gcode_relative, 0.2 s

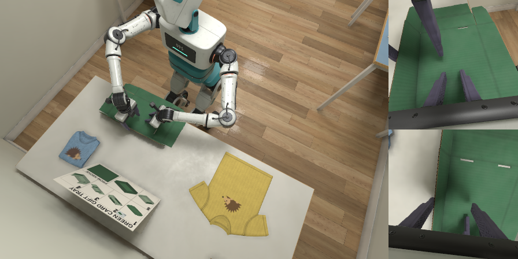R 558 -44 57, 1 0 -100, -99 -17 -1, 95. L 474 2 20, 10 -61 -79, -99 -16 0, 35. Base. Camera 748 524 1196, -30 -20 -93, -60 80 3

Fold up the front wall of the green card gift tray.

T1 G91 G1 X-17.5 Y-3.1 Z1.5 A0.0 B0.0 C0.0 S95.0
